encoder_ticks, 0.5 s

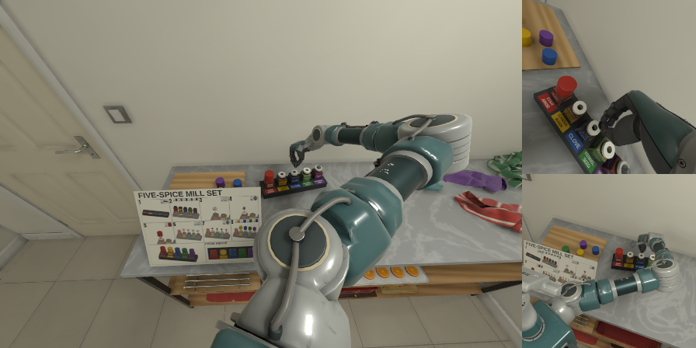R joints 79 128 -110 85 112 -27 -21, 133 -722 169, -4 -1 -100, 82 -57 -3, 3, tips 15 37 124, 24 55 126, 6 56 125, -10 43 56, -22 42 51. Torso joints 845. Base. Head -70 45. Camera 77 -84 710, 24 -66 -71, -94 -34 0
2943,3504,797,3015,3318,1738,1809,3,15,37,124,24,55,126,6,56,125,-10,43,56,-22,42,51,845,0,0,2048,1252,2556

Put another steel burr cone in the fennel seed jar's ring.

2977,3503,735,2914,3335,1761,1840,0,16,47,121,22,48,123,6,51,123,-10,43,56,-21,41,51,845,0,0,2048,1252,2556
